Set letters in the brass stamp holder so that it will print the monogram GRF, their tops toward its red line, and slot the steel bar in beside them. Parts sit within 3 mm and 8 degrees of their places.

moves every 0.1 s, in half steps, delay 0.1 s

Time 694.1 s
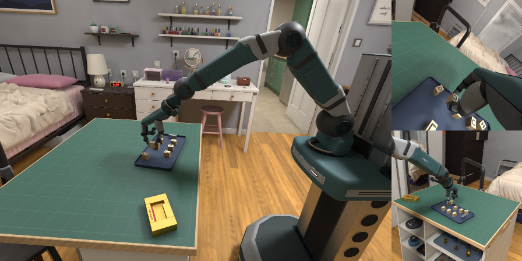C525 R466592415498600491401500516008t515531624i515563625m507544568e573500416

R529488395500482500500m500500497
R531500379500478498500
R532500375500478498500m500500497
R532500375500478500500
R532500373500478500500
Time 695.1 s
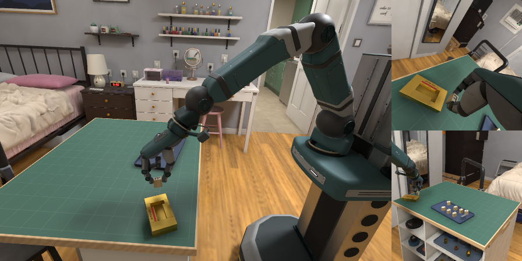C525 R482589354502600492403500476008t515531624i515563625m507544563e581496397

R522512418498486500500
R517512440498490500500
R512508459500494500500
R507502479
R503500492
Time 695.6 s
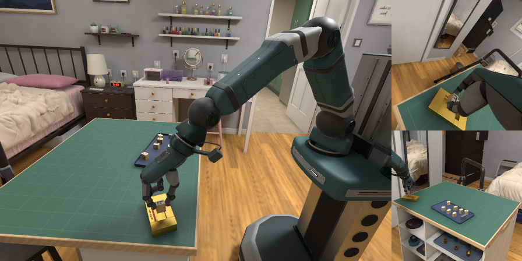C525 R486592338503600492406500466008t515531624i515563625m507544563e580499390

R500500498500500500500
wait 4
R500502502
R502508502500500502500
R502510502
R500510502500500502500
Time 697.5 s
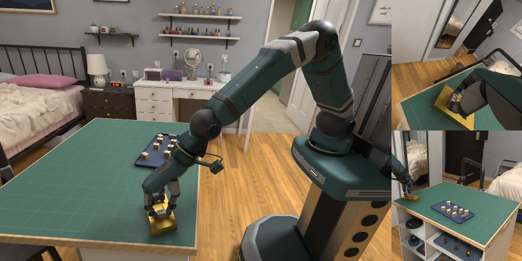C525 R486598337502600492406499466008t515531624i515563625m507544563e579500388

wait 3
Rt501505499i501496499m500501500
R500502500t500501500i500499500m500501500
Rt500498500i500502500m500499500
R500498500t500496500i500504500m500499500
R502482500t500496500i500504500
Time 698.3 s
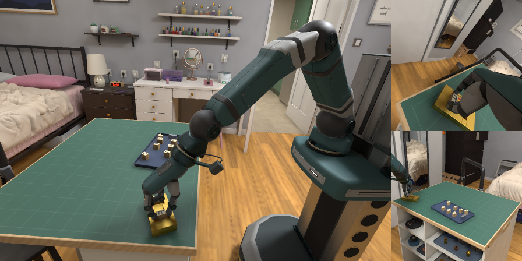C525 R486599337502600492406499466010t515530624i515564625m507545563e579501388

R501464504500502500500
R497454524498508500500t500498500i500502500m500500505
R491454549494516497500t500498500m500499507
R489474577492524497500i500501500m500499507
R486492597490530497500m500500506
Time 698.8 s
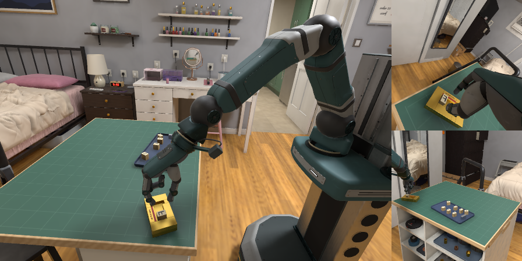C525 R486590342502599489404499472016t515525624i515569625m507543567e582497392

R485500605488534498500m500500502
R485502609488536498500m500500502
R484502611488536498500m499500502
R484504611488536500500
R484502611488534502500
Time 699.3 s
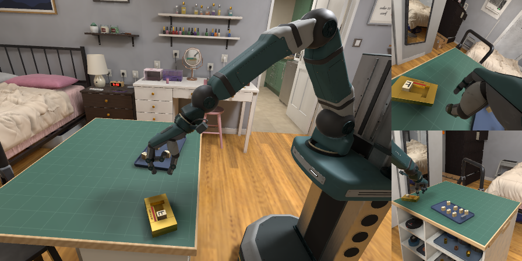C525 R482589367499598479400500500016t515525624i515569625m507543572e585493402

R486502611488534502500m500501501
R486502611488536502500
R487502609487536504500
R487504609487534504500
R486506611487534506500
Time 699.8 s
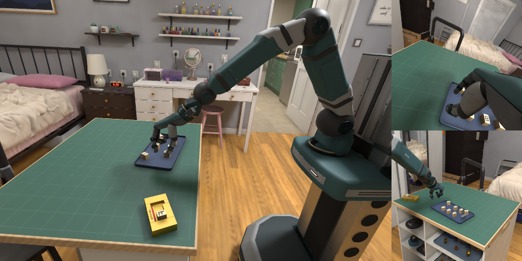C525 R478589398487594468407500537017t515524624i515569625m506543574e585491411

R489508609489534509500
R489510609489534509500
R489514609489532509500
R489518607491530509500
R491516596491526509500
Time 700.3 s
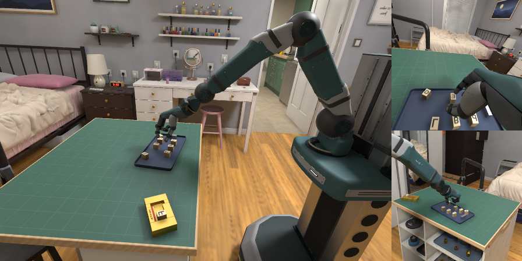C525 R474591424471589464422500562017t515524624i515569625m506543574e583493420

R493514578493522509500
R496510556495516507500
R499508536497510504500
R499504520500504502500
hold
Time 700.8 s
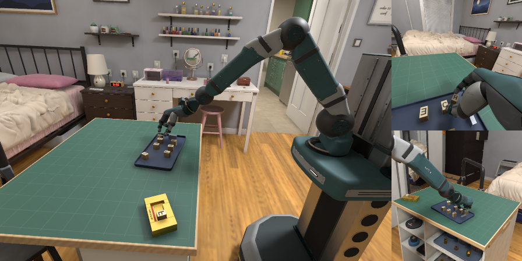C525 R471595444457583465437501577017t515524624i515569625m506543574e580496426

hold
hold
hold
R492508511502500498500
R485518520503500496500
R490526515
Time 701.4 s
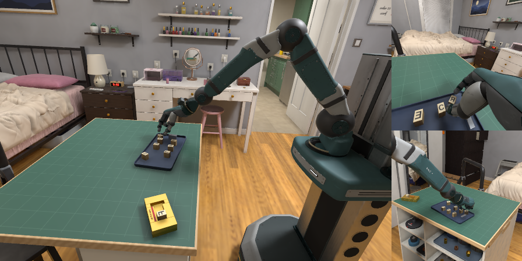C525 R470596447458584466437500578017t515524624i515569625m506543574e579497427

R497524506
R502516502
hold
hold
hold
hold
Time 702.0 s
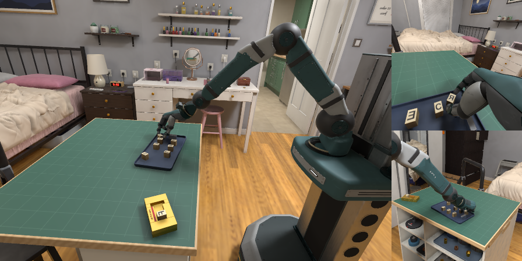C525 R469600448458584466437500578017t515524624i515569625m506543574e576500428

Rt501505500i500496500
R500502498
Ri500495500
R500500500502498498500t500504500i500495500
R498498500509488491500t500503500i500495500
R494498499517478482500t500499500i500499500
R492500499526468475500t500501499i500498499m500500499
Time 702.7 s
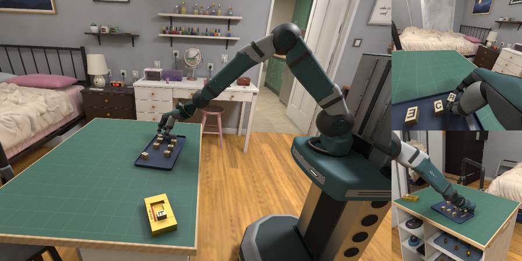C525 R469601448460585467436500576009t515529624i515564626m506543574e575500428

R492500497532458472500m500500498
R493498495536452475500t500504499i500497499m500500497
R493496495537448479500
R493498493537448483500m500500498
R495500493534450487500t500503500
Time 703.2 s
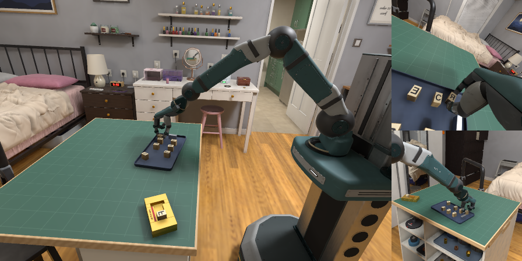C525 R469601448493599487410499543009t515529624i515563625m506544572e572503428

R497502493529458492500
R499502494523466495500
R501500496514480498500
hold
R500500500
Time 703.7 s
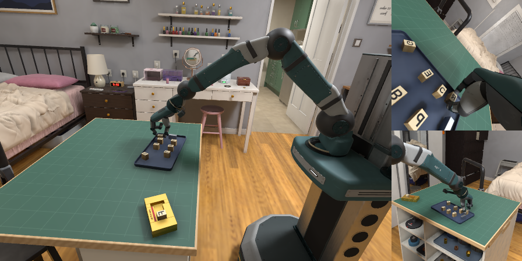C525 R468601448501599511400500508009t515530624i515563625m506544571e571504427

hold
hold
R500482500t500505499i500495499
R501462496t501508498i501492498m500500497
R503446482500498500500t500509498
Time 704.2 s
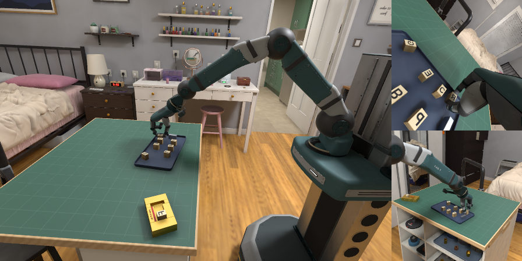C525 R468600448501599511400500508009t515530624i515563625m506544571e572503426

R506444460498496500500t501509498m500500497
R511464425496492499500m500500497
R517488395496488499500m500500497
R519498381496484499500m500500497
R519500378496484499500
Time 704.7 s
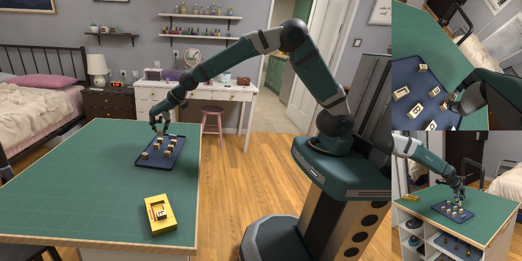C525 R471589432500600509400500502008t515530624i515563625m506544566e578497420

R518500375494484499500m500501498
R518500373494484499500
R520500374496484499500
R520500374496484499500
R518500375494484499500
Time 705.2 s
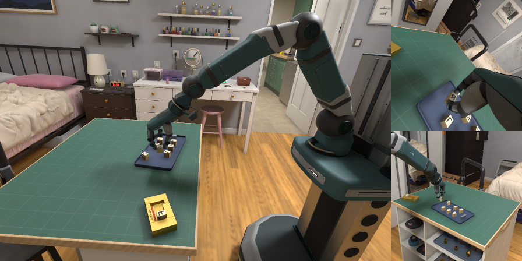C525 R476589399499600505401500486009t515530624i515563625m506545563e581494410

R518500375494484499500
R520500376496484499500
R519502378496484499500
R518504387496484499500
R516506399498486500500
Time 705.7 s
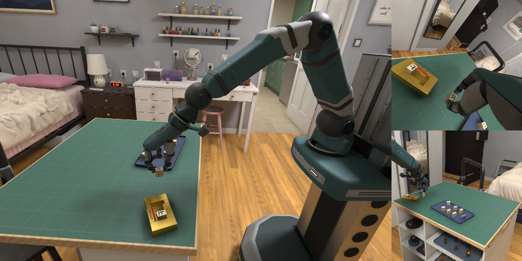C525 R480589366499600501404500471009t515530624i515563625m506545563e582495399

R514510413498488500500
R513512425498488500500
R510510443500490500500
R507506463500494500500
R505502480
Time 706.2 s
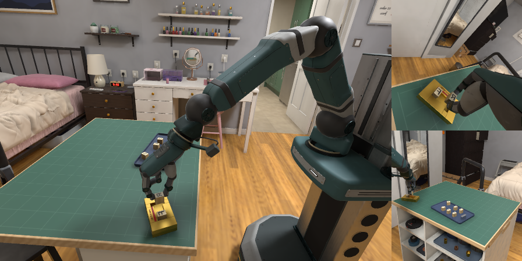C525 R484592346500600500408500460009t515530624i515563625m506545563e580498391

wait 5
R500500500500500500500
hold
hold
R500502500
R500506500498502500500
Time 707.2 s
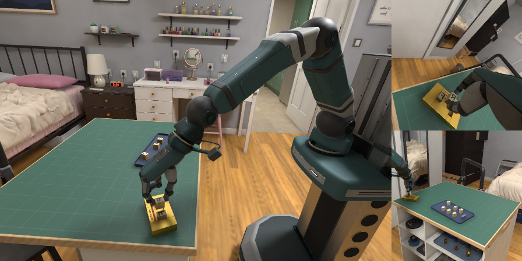C525 R484592342500600500409500459009t515530624i515563625m506545563e580499390

R500510500498504498500
R500510500
R500510500
R500510500
R500510500
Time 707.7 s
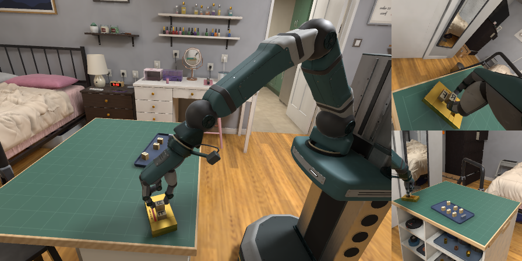C525 R484595342501600499408501460009t515530624i515563625m506545563e579500390

R500510500
R502510500
R502510500
R500508500
R500506498
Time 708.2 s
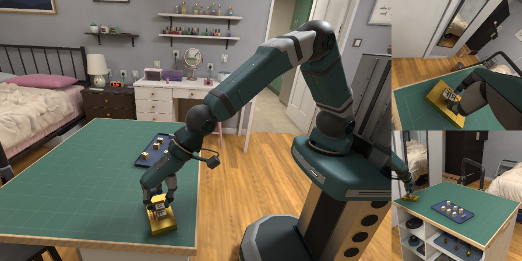C525 R484598342501600499408501460008t515530624i515563625m506545563e578500390

hold
hold
hold
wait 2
R500500500t500508498i501493499
R500502500t500503499i500497499
